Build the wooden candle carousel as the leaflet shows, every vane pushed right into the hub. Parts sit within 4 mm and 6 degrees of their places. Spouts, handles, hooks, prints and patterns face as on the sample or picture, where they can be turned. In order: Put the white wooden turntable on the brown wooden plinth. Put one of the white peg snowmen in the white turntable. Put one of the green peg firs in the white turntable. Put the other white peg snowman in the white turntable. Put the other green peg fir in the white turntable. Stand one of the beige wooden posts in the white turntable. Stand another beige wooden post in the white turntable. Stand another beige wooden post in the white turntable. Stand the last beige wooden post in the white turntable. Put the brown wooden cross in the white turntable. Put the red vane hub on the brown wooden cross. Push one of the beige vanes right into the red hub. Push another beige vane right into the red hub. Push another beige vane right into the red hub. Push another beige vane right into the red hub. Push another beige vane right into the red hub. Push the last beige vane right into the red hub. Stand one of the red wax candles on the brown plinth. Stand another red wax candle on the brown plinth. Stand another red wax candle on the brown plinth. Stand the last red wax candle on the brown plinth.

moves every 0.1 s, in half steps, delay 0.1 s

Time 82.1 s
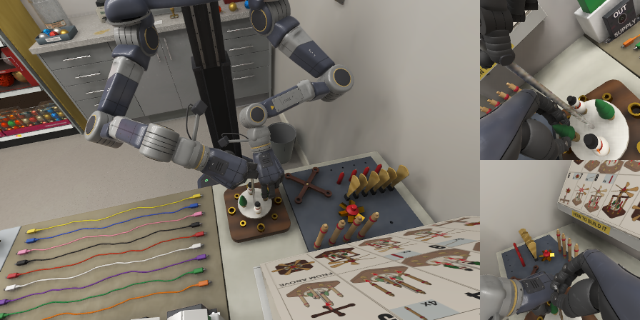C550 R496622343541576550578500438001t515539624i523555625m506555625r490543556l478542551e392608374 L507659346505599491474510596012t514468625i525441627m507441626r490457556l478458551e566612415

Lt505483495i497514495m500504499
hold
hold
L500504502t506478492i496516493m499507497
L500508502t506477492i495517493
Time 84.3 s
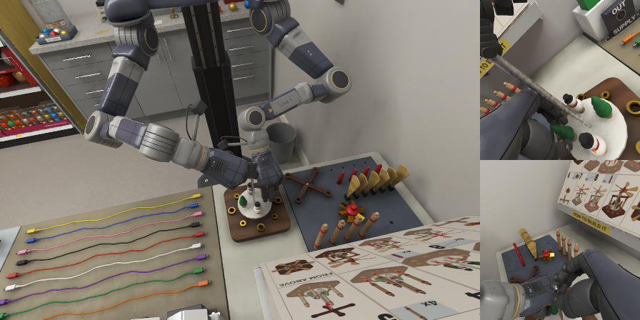C550 R496622343541576550578500438001t514539624i524554625m506555625r490543556l478542551e392608374 L506661346507599491474510596023t515473625i523434626m505436626r490458557l478459551e565613415

Rt500499500i500502500m500503500 L500470504500498500500t500501500r500502507l500501503e502486488
Rt500497500i500503500m500504500 L502468508500492500500r500502505l500499504e500486486
R500498502500496500500t500496500i500504500m500505500 L504472514502482500500r500501504l501501504
R500500502500490502500t500494500i500506500m500506500r500500503l500498504 L507478520502474498500r500500502l501501504
R500502500500482502500m500504500r500499504l500499503 L507482522502472498500
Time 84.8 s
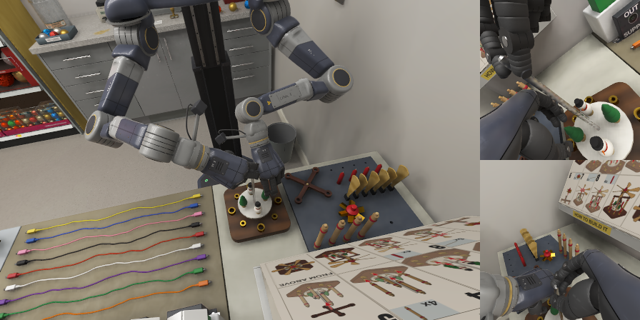C550 R496622343539576551580500439010t514535625i524559626m506560625r490543556l478542551e393608374 L507653348508599493465509593029t515475625i524431625m506431625r490460565l479461558e565611412

R502500498500474500500t501497500r500498507l501498506 L507484522502472500500r500500501
R504498500498466500500r500499504l501499504 L507488516502478500500
R504498500498464500500r500500504l500500503 L504494510502486500500
R504500500500464500500r500500502l500500502 L502498506
R504500502500464500500r500500502 L500498504500498500500
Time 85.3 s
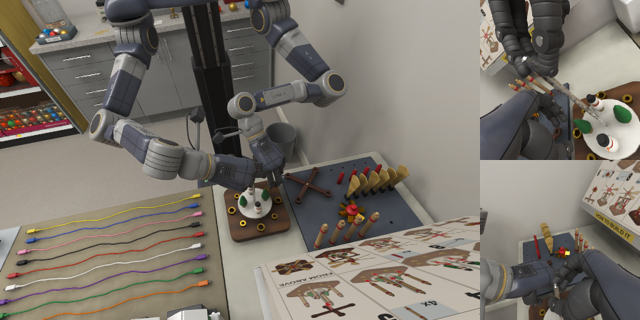C550 R496623342521577561594500467017t515531625i524563626m506563625r490541564l478540558e404603368 L509650352509600496447508584029t515475625i524431625m506431625r490460566l479461559e560613410

R504498502500464500500r500500502e553462476
R504498502500464500500r500500502l501500501
R504500500500464500500r500499501
R502500502500464500500r500499501
R502498502500466500500
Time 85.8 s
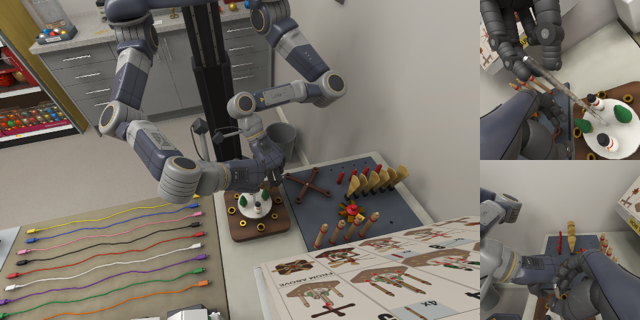C550 R496623342502576565600500498017t515531625i524563626m506563625r490541566l479539559e416595364 L509650352509600496447508584029t515475625i524431625m506431625r490460566l479461559e560613410

R502498502498468500500
R502498504498476500500
R500500504500486500500
R498500504500494500500
hold
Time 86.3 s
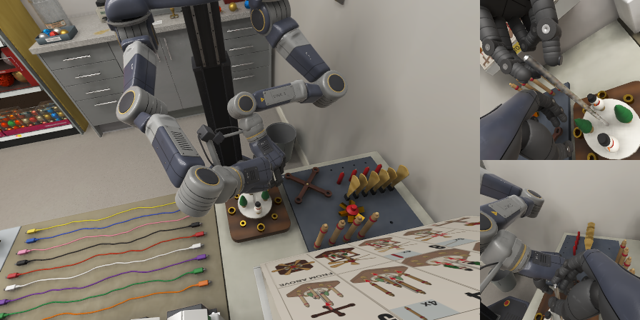C550 R497623342488576563598500520017t515531625i524563626m506563625r490540566l479539559e432586363 L509650352509600496447508584029t515475625i524431625m506431625r490460566l479461559e560613410

hold
Rt500505500i500495500m500496500
Rm500495500
Rt500506500i500494500m500495500
Rt500505500i500494500m500495500
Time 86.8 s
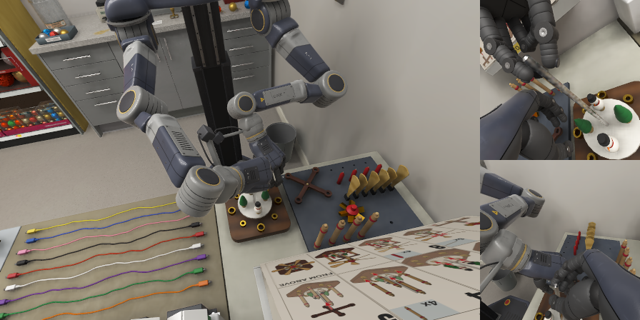C550 R497623342487576563598500520008t515536625i524558626m506559626r490540566l479539559e433586364 L509650352509600496447508584029t515475625i524431625m506431625r490460566l479461559e560613410

Rt500505500i500494500m500495500
Rt500505500i500494500m500494500
Rt500503499i499497499m500498499
Rt501509496i498495497m500497497r500500498l500500499
Rt501515494i498494497m499496497r500500497l500500497
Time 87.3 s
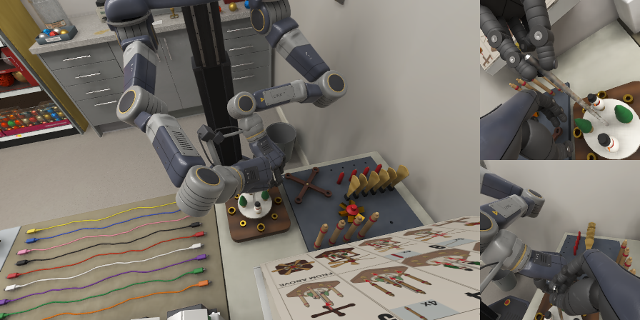C550 R497623342487576563598500520002t515538625i524554626m506555625r490540566l479539559e433586364 L509650352509600496447508584029t515475625i524431625m506431625r490460566l479461559e560613410

Rt502516494i498493497m499494497
Rr500500497
Rt502514495r500500497l501501498
Rl501501498
Rr500500497l501501498
Rl500500498
R498498504500504500500r500501497l500500498
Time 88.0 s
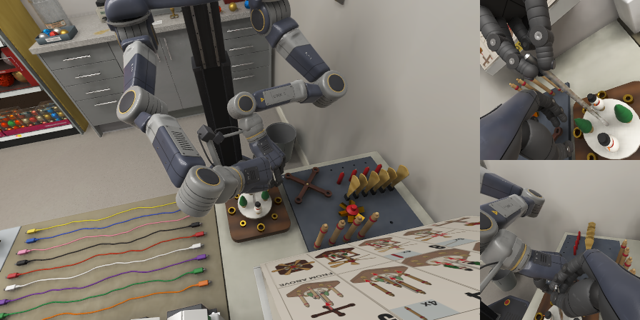C550 R497623342488577563598500520000t515539624i524554625m506555625r490540561l479540555e432586364 L509650352509600496447508584029t515475625i524431625m506431625r490460566l479461559e560613410

R496498504500510500500
R494498502500520500500r500501498l500501498
R494498502500528500500
R492498504500534500500e428534502
R492498504500536500500r499501499l500501499
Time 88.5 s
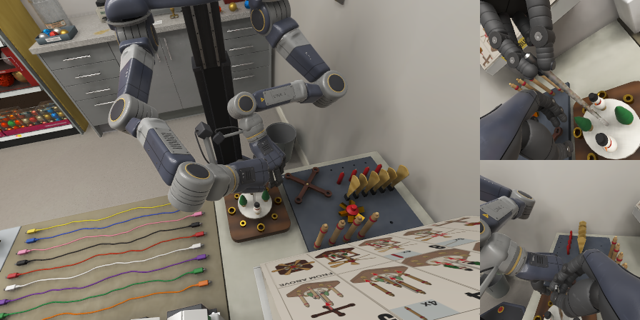C550 R497623342498577564600500503000t515540624i524553625m506555625r490541557l478541552e418593363 L509650352509600496447508584029t515475625i524431625m506431625r490460566l479461559e560613410

R494498504500538500500
R494498504500538498500
R494498504500536498500r500502499
R494498504500536500500
R496498506502536500500
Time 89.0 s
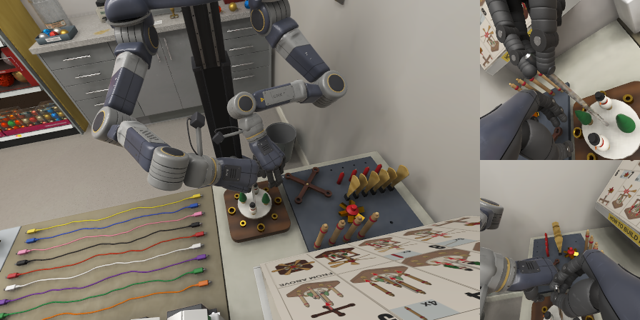C550 R496623342521577561595500468000t515540624i524553625m506555625r490543556l478542551e402603368 L509650352509600496447508584029t515475625i524431625m506431625r490460566l479461559e560613410

R496498506502538500500e457518519
R496498504500538500500
R496498504500536500500
R496498506500536500500 L496500500
R496498506500536500500 L492502498
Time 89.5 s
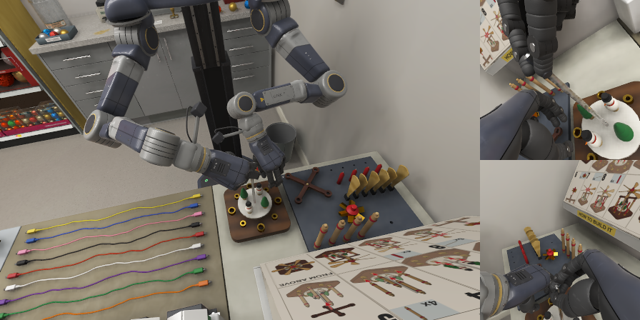C550 R496623343539576552580500440000t515540624i524553625m506555625r490543556l478542551e393607373 L509650352509600496447508584029t515475625i524431625m506431625r490460566l479461559e560613410

R496500506500534500500 L488504496
R496500506500532500500 L486504494
R498498506500524500500e486502508 L486502494
R500498504502514500500 L486502494
R500498502 L490502496
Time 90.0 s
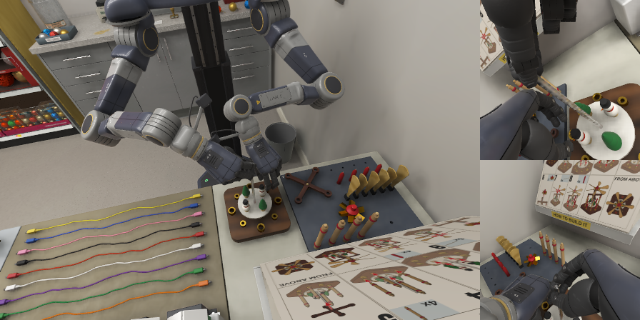C550 R496623343553577537558500419000t515540624i524553625m506555625r490543556l478542551e386610378 L505651350509600496447508584029t515475625i524431625m506431625r490460566l479461559e557613407

R500498502500502500500 L494502498
hold
hold
hold
hold
hold
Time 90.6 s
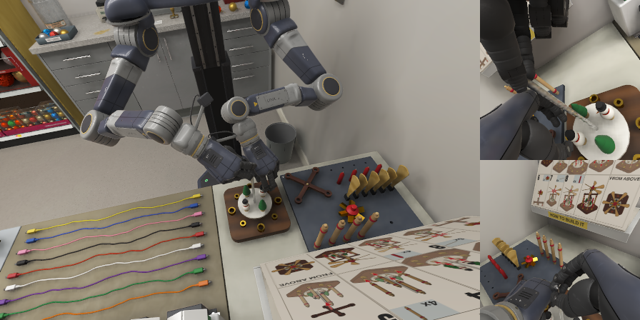C550 R496623343553576537557500418000t515540624i524553625m506555625r490543556l478542551e386610378 L504652349509600496447508584029t515475625i524431625m506431625r490460566l479461559e556614407

Le502494496
hold
hold
L502508504
L502516504
L500526504
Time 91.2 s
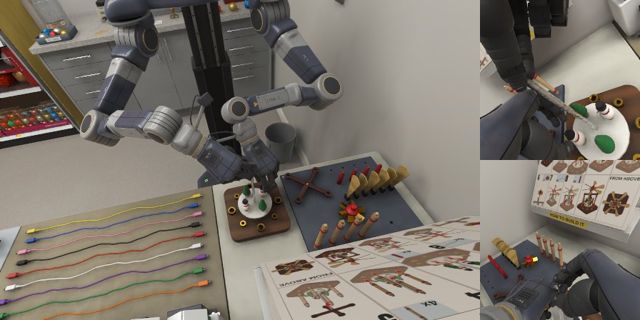C550 R496623343553576537557500418000t515540624i524553625m506555625r490543556l478542551e386610378 L505653349509600496447508584029t515475625i524431625m506431625r490460566l479461559e557614407

L500532504
L500528504
L500520504
L500510502
L500502502498500498500
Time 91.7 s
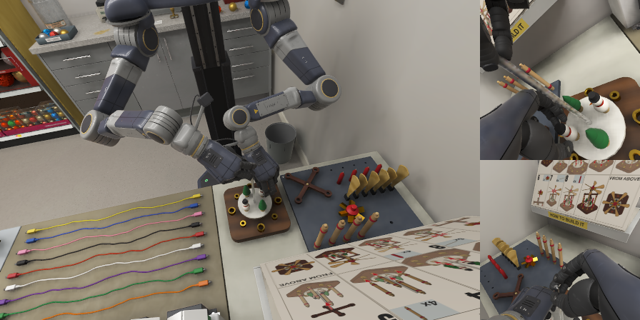C550 R496623343553576537557500418000t515540624i524553625m506555625r490543556l478542551e386610378 L505660350509600496447508584029t515475625i524431625m506431625r490460566l479461559e556616410

hold
L498498502500500500500t500495500i500504500m500504500
Lt500494500i500505500m500505500
Lt500494500i500505500
Lt500495500i500506500m500505500
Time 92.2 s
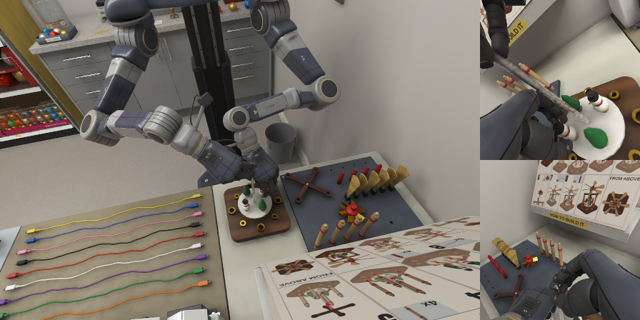C550 R496623343553576537557500418000t515540624i524553625m506555625r490543556l478542551e386610378 L505660350509599496447509584020t515470625i524435626m506435625r490460566l479461559e556616409

Lt500495500i500505500m500505500
Rt501513495m500493496 Lt500495500i500506500m500505500
Lt500500499i500501500m500505500
Lt500500499m500505500
Lm500505500
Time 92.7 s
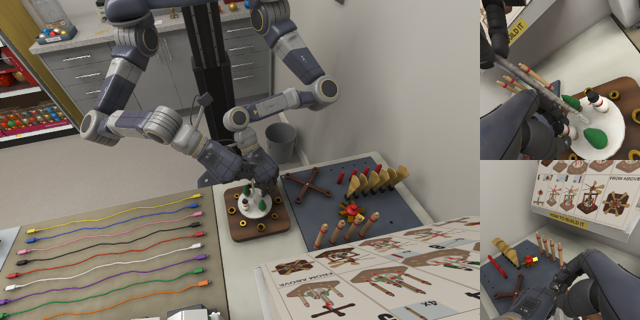C550 R496623343553576537557500418000t515539624i524553625m506556625r490543556l478542551e386610378 L505660350509599496447509584012t515467625i524439626m506442625r490460566l479461559e556616409

Lt500498499i500503499m500500499
Lt501489497i499506498m500503498r500500499l500500499
Lt502481494i498510497m499506496r500500497l500500497
L500500502t502480494i498510497m499507497l501500497
Lt502485495i499508497m499506497r500500497
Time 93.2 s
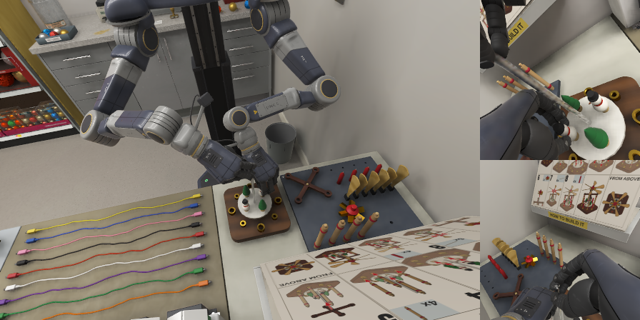C550 R496623343553576537557500418000t514540624i524553625m506556625r490543556l478542551e386610378 L505660350509599496447509584009t515466624i524441625m506444625r490460565l479461558e556616409

Li499509497r500500497l501499497
hold
Lr500500497
Lr500500497l500500498
L500500502500504500500
L500500502498510500500e512492502
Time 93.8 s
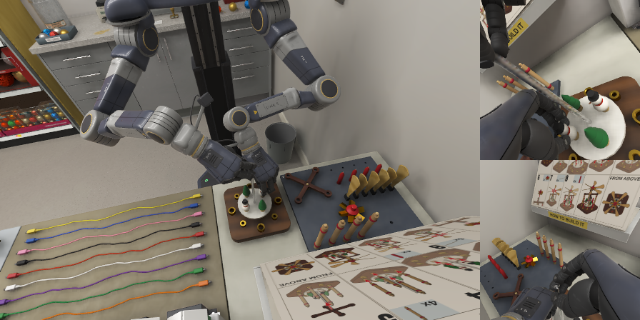C550 R496623343553576537557500418000t514540624i524553625m506556625r490543556l478542551e386610378 L505660350510599496447509584008t515465624i525441626m506444624r491460559l479460553e556616409

L500502504498516500500r499499498l500499499
L500502504498520498500
L498502504498518498500t502486495i497510496l500499499
L498504502498512500500t502484495i497512496m500505498r500499499l500499499
L500504502500506500500t502482493i497513495m500506497
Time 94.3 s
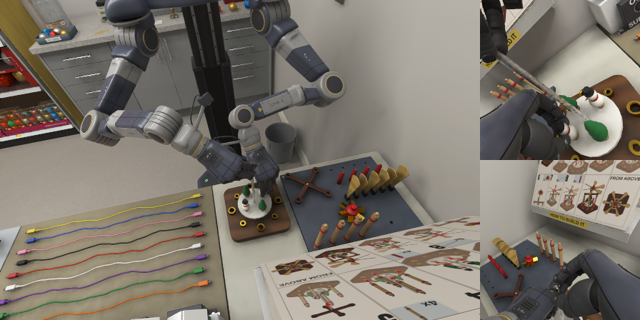C550 R496623343553576537557500418000t514539624i524553625m506556625r490543556l478542551e386610378 L505661350510599492461511591007t515465624i524440626m506445624r490459557l478459551e561614412

L498502502t502481493r500499499
Li498514495r500499499
hold
Lt501486495i498510496m500505498
L500502502t500495499i498503499m500502500
L500500502t500501500i499499500m500499500
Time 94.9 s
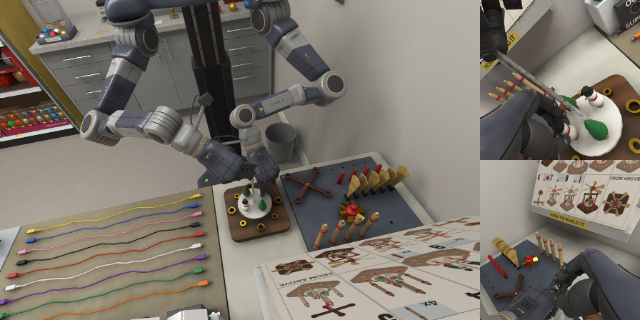C550 R496623343553576537557500418000t514539624i524553625m506556625r490543556l478542551e386610378 L505661350510599492461511592007t515465624i525440626m506445624r490458556l478458551e561614412

Lt500502500i500498500m500498500
Rt503513495m500493497 L500500502t500503500i500497500m500496500
Lt500504500i500496500m500495500
L500496502t500508500i500493500m500490501r500502504l500500503
L500488502i500495500r500501504l500501503
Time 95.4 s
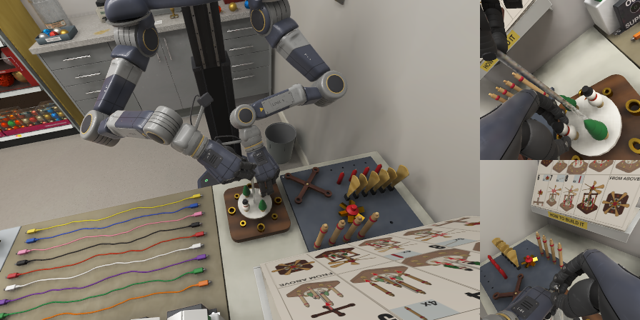C550 R496623343553576537557500418000t515539624i524553625m506556625r490543556l478542551e386610378 L505661350510599492462511592014t515468624i524436626m506442624r490458556l478458551e561614412

L500476502t500504501i500498500m500494501r500500505l501502506
L502462502500502504500t500501500r500501505l500501503e510484496
L508450498500504506500t500499500i500502499m501500500r500501506l501501505e518478497
L526436489500508506500t501494499i499504499m500503499r500501504e532470507
L543428477500514506500t500497500i500503500m500502500e542462515
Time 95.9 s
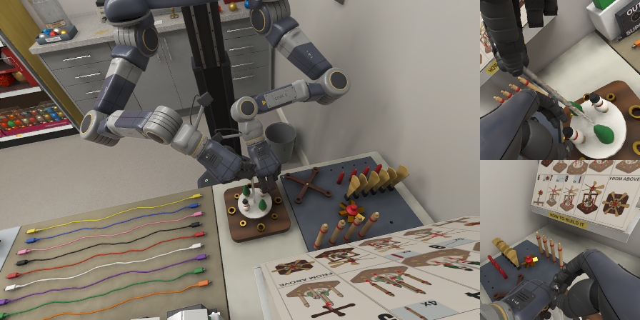C550 R496623343553576537557500418000t515539624i524553625m507556625r490543556l478542551e386610378 L506651349507599492463510593026t515474624i524433625m506433625r490460565l479461558e565610412

L553430460500518502500t501495499i499502499m500502499e542456513
L556440444500520498500t501489497i499505498m500505498r500500497l500500498e534454505
R500498502 L556454430500520498500t500499500i500501500m500501500r499500500l500501500e526458501
L556466422500520498500t500496499i500502500m500502500r500500499l500500499e520464499
L558478422500522500500t500495499i500503500m500503500r500500497l500500497e514474502
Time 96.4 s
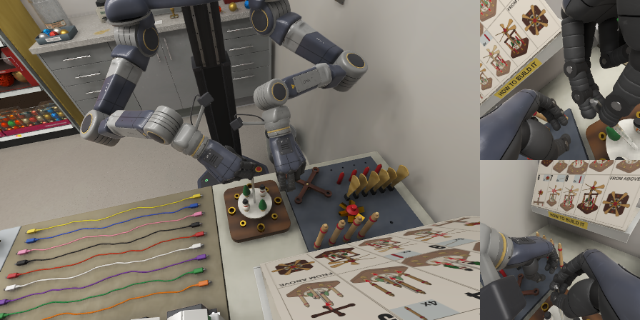C550 R496623343553576537557500418000t515539624i524553625m507556625r490543556l478542551e386610378 L519637337505600492478509597011t516464622i523438624m506438624r490460564l479461558e573600414

L564490424500522502500t499505502i500498501m500498501r500500501l500500501e512478504
L570498426498522504500t499507502r500500502e508482500
L568504430498522504500r500500502l500500502e502488494
L554510444498520502500r500500501l500500501e496494490
L537514461498516502500
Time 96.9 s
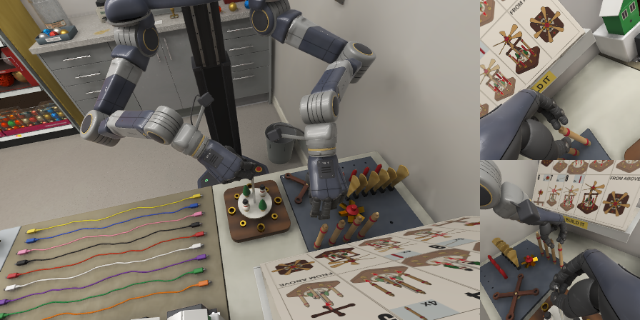C550 R496623343553576537557500418000t515539624i524553625m507556625r490543556l478542551e386610378 L536634315501600492498508600019t515470624i523436625m506436625r490460565l478461559e576594413

L519520481500510500500
L504524496
hold
L498504504
hold
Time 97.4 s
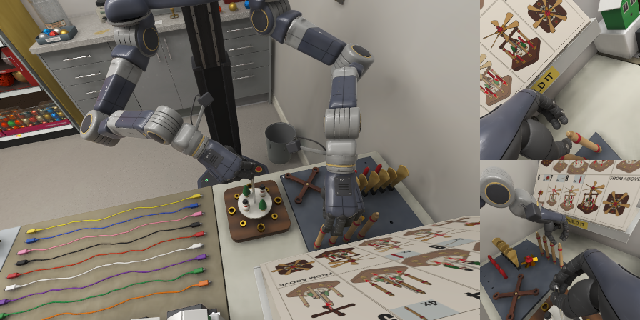C550 R496623343553576537557500418000t515539624i524553625m507555625r490543556l478542551e386610378 L542639309500600492507508599020t515471624i523436625m506436625r490460566l478461560e575595412

hold
R498498502500494500500t502515495 L498506502
R500498500500488500500i498492497m499492497 L498516502498500502500
R500498500500480500500t502516494 L498526504
R502498500500472500500m499492496 L500532504
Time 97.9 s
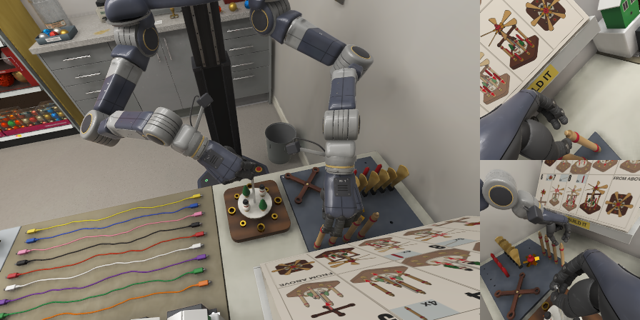C550 R496623343551576540562500421000t515540624i524553625m506555625r490543556l478542551e387609377 L541641310499600491506509599020t515471624i523436625m506436625r490460566l478461560e574597413

R502498500500466500500 L500528502
R502498498500462500500 L498520502t500495500i500504500m500504500
R502498498500462498500 Li500505500m500505500
R502498500500462498500 Lt500495500i500506500
R502498500498462500500e539472473 L500498502t500495500i500506500m500505500
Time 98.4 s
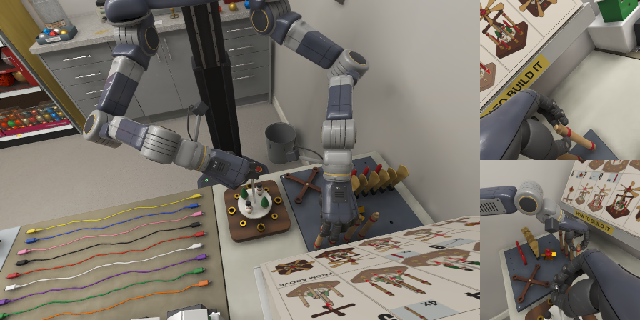C550 R496623343537576553582500443000t515540624i524553625m506555625r490543556l478542551e394607373 L542647310499600491506509599014t515468624i523439626m506439625r490460566l478461560e573600414

R502498500498462500500 Lt500496500i500506500m500505500
R502498500500464500500 Lt501500500i500501500m500505500
R504498502500464500500 Lt501495499i500503499m500501499
R504498502500462500500 Lt501487496i499505498m500503498r500499498l501499498
R502498502500462500500 Lt502483494i499508497m500504497r500500497
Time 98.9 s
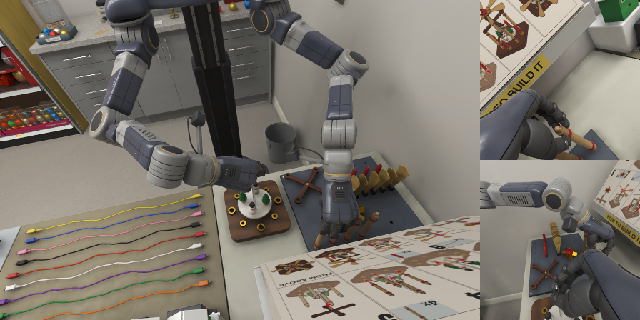C550 R497623343514577563598500479000t515540624i524553625m506555625r490543556l478542551e409598365 L542647310499600491506509599008t515466625i524443626m506443626r490460566l478461559e574600414

R502498502500464500500 Li498508497m500506497l501499497
R502498502498468500500 Lt502484494i498510496m500508496r500500497
R502498502498476500500 Lm499509496r500500497l501500498
R500498502500486502500 Lr500500497l500500498
R496498504500494502500 Lr500500497l500500498
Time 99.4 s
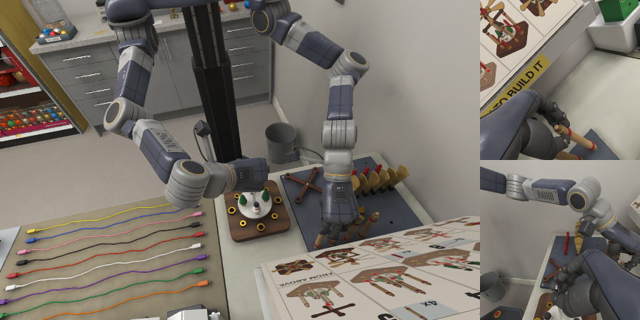C550 R497623342497577564600499506000t515540624i524553625m506555625r490543556l478542551e422592363 L542647310499600491506509599006t515464624i524443626m506442625r490460562l479460556e574600414

R496498504500498500500 Lt503483494l500500498
Lr500499497l500499498
Lm500509496l500499498
hold
hold
L496498502r500499499l500499499
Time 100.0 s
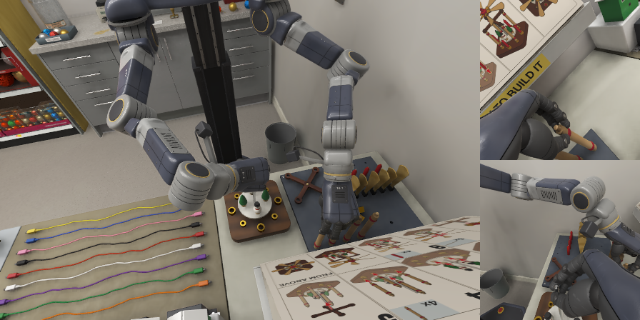C550 R497623343494577564600500509000t515540624i524553625m506555625r490543556l478542551e424591363 L542647310499600491506509599006t514464624i524444625m506442625r490459557l478459552e574600414

R496498504 L496496502
hold
Lr499499499
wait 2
Rt501508497i499496498m500496498 L496486504e502488494
Rt500499500i500499500m500499500 L496474504e504482494
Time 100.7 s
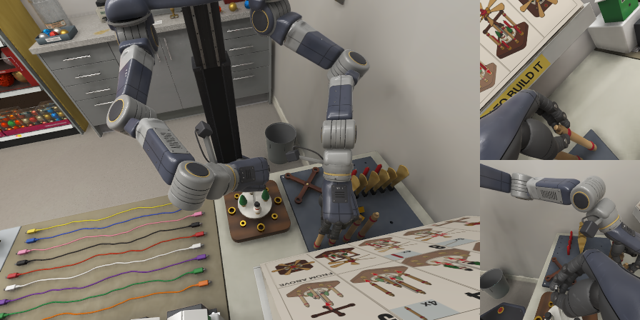C550 R497623343495577564600500509000t515540624i524553625m506555625r490543556l478542551e423591363 L542647310499600491506509599006t514464624i524444625m506442625r490458556l478458551e574600414

Rt500499500i500502500m500502500 L494460504e504478492
R496496500t500498500i500503500m500503500 L490446504500498500500
R498496492t500497500i500504500m500505500 L476426509500496498500
R497494482t500494500i500508500m500507500r500499502l500499501 L458414515500494498500
R495492472498502500500m500505500r500496504l501497503 L445412520500494500500e499456478
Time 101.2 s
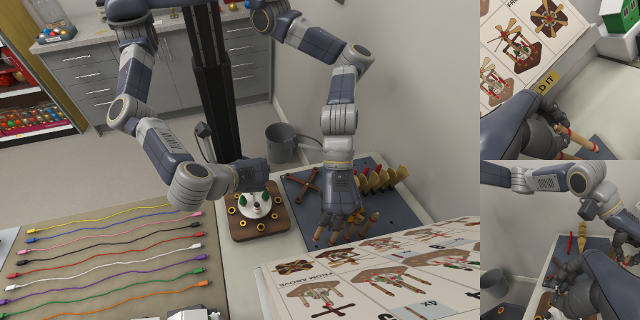C550 R497622341494576564600500509008t514536624i524557626m506559625r490543556l478542551e426588363 L538632311500600491504509599006t515464624i524444625m506442625r490458556l478458551e575592411

R487490468494506502500t501496500m500502500r500499505l500499504 L437414524500494500500
R471488479488514504500r500499503l500499503 L433420528500494500500
R456490489484520507500r500501505l501499505e414516495 L425426532500492500500
R442490498482526507500e392520499 L417438539502490500500
R438488500480528507500l501500504 L411450545502488500500
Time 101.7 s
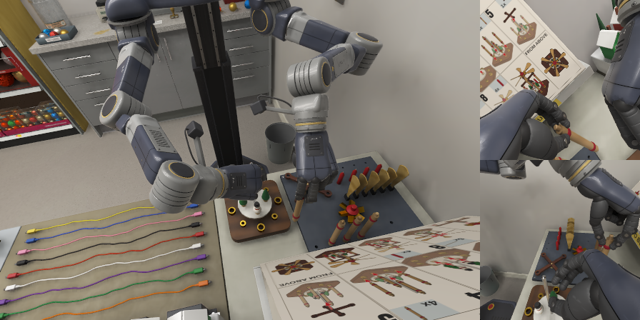C550 R490620334498582557600504497017t515531624i524563626m506563625r490541562l479539557e412589362 L520611318500600490497510600006t515464624i524444625m506442625r490458556l478458551e572581404

R438488502478528509500r500500502l500500502 L410470551500488500500e465472461
R440488502478528509500 L412490557500490500500e465480465
R442488502478530509500r500499501 L418512563
R442490502478530509500r500499501 L422528565502504500500
R442490500478528509500 L432542570502512500500
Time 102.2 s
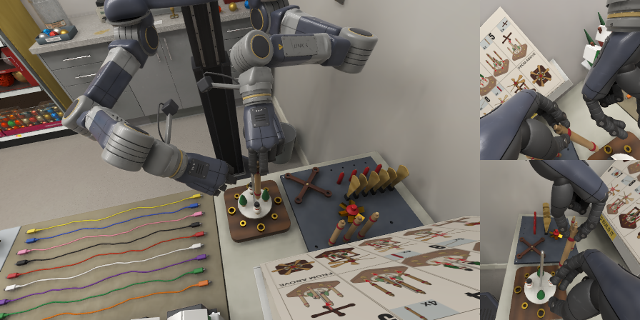C550 R474618333505592539594508468017t515531624i524563626m506563625r490541565l479539559e387591368 L497608333501600491490509599006t515464624i524444625m506442625r490458556l478458551e563578395

R442490500478528509500 L442554572500514500500e492526496
R442490500478528509500 L454566570500514500500i497510496m500510495r500499500
R442490500478528509500e443490532 L464574563500512500500
R442488500480528509500 L474578549500510498500
R444490502480528509500 L483578535500510496500
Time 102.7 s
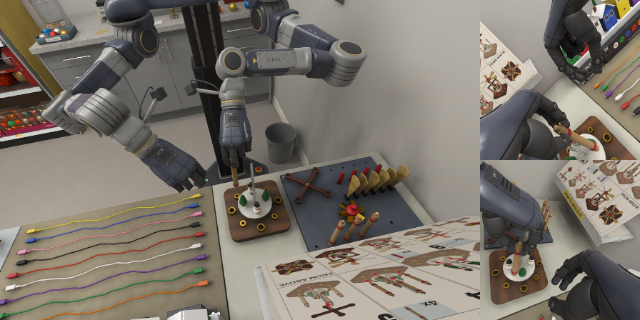C550 R459616332505598519583506444017t515531624i524563626m506563625r490540566l479539560e373591376 L484623349500600491501509600006t515464624i524444625m506442625r490457556l478458551e561585395

R448492502480526509500 L493562520498508498500e502528512
R454492499482524509500 L500540508498504498500
R466494501486518506500 L502518504
R478496501492510504500
R490498502496504502500
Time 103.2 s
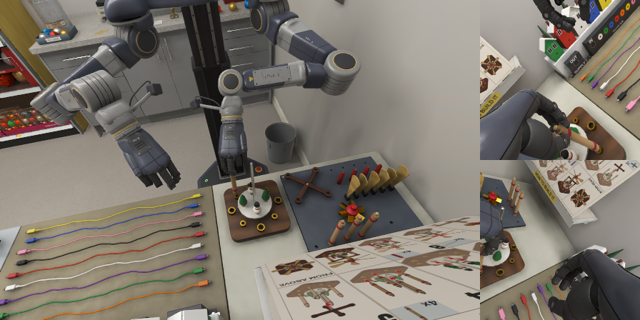C550 R445614331501600501567500426017t515531624i524563626m506563625r490540566l479539560e362590385 L482637354502599490506510599006t515464624i524444625m506443625r490457556l478458551e561592397

R498498502
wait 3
L500498502
R502500502
R504500502 L502498500
hold
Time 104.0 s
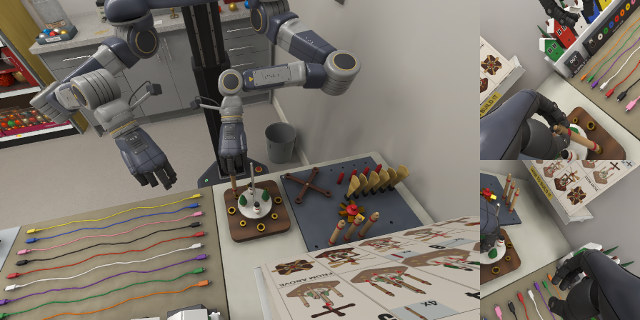C550 R445614331500600500566500425017t515531624i524563626m506563625r490540566l479539560e362590385 L482637354502599490506510599006t515464624i524444625m506443625r490457556l478458551e561592397

L502500502
hold
hold
L500502504498502498500
L500506506496502496500
L500508506
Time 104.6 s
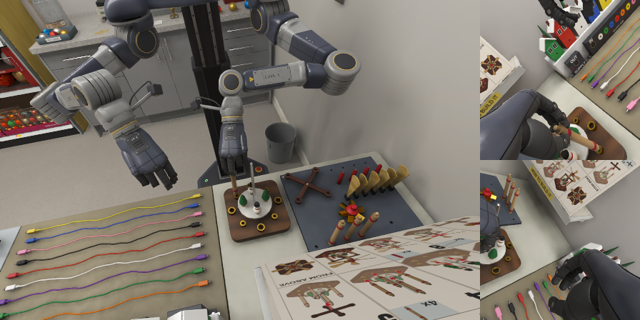C550 R445614331500600500566500425017t515531624i524563626m506563625r490540566l479539560e362590385 L482637354503599489507511599006t515464624i524444625m506443625r490457556l478458551e561592397

L500506504
L502508502
L502510502
L502510502
L500510502
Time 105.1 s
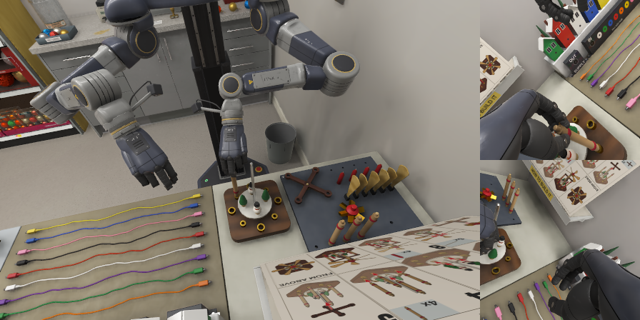C550 R445614331500600500566500425017t515531624i524563626m506563625r490540566l479539560e362590385 L482639354504599488507512599006t515464624i524444625m506443625r490457556l478458551e561593397

hold
hold
hold
L502510502t504480493i497512496m500512494
L502514504
L502516504t504479492
